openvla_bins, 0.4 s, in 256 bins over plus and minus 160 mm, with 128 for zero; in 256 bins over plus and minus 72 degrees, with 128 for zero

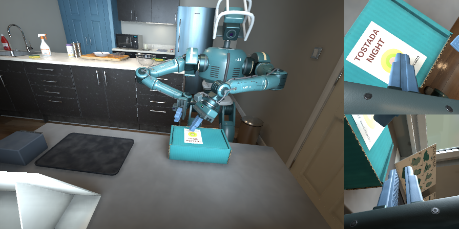R 23 16 762, -28 52 -81, 5 -83 -55, 12. L 91 62 712, -53 81 24, -29 -44 85, 0. Base. Camera 477, 5 -89 -46

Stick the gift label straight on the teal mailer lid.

128 128 128 128 128 128 28 128 136 140 128 128 128 1 128 128 128
